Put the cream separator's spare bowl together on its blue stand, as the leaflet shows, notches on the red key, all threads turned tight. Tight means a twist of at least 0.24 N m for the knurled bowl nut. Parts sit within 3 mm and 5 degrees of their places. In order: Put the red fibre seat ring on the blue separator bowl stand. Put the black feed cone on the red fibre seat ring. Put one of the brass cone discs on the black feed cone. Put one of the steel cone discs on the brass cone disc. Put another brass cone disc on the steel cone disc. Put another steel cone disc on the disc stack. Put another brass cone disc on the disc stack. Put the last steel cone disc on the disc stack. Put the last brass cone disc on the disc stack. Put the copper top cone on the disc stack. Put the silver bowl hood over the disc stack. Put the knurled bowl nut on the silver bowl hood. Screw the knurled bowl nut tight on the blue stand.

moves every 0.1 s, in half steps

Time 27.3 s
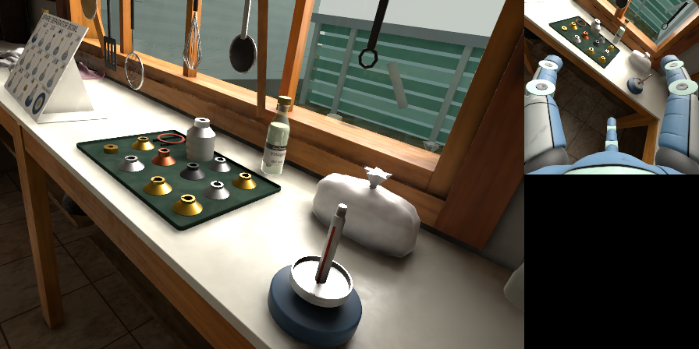C525 R436504294540541582590501456142t500418647i571541647m429541647e371439308

hold
B504502503
B515507510
B530513519
B542519527
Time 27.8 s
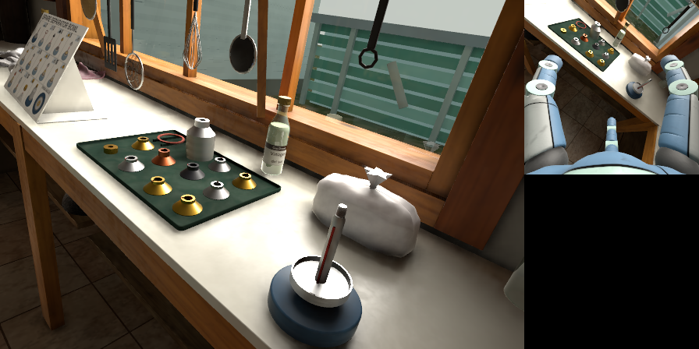C525 R443504301537540584591501459142t500418647i571541647m429541647e377439312

B549522532
B550523533
B544521530
B535516524
B523510516
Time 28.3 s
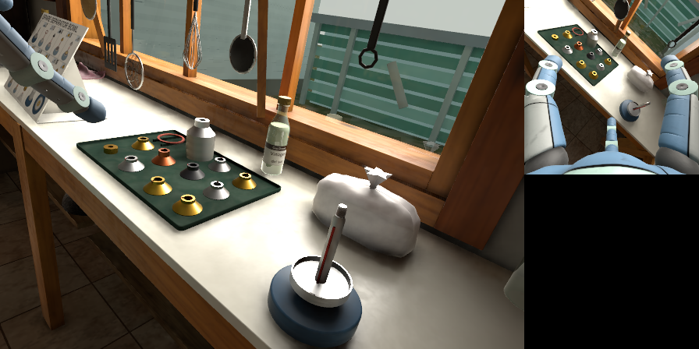C525 R466504326527541587595501470142t500418647i571541647m429541647e399439329

hold
hold
hold
hold
hold
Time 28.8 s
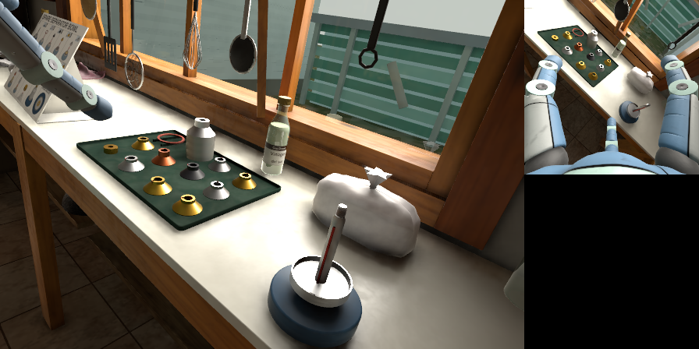C525 R466504326527541587595501470142t500418647i571541647m429541647e400439330

hold
hold
R500500500t500501500i499500500m501500500
R513508506497500501500t500512500i490494500m510494500
R528516511491500500500
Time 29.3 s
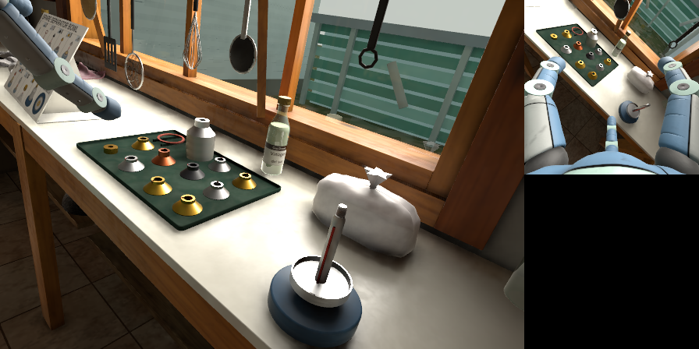C525 R468506327527542587595501470133t500426647i564537647m436537647e401439330

R545524516477502498500t500510499i491495499m509495499
R557532524462504496500t500507499i491495499m509495499
R560536532450504495500t500506500i490495500m510495500
R558536542442502491500t500505500i490494500m510494500
R550538564446496489500t500506500i490494500m510494500
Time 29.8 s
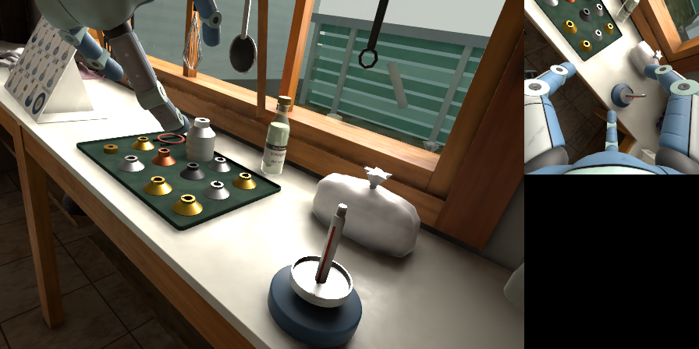C525 R484516336531572563595484472103t500437647i550529647m450529647e395439334

R539540588453492487500t500507500i496497500m504497500
R519538608466486487500t500508500i496498500m504498500
R497534617481482489500i499500500m501500500
R482530621484480491500i490494499m510494499
R474528620485478493500i499499500m501499500
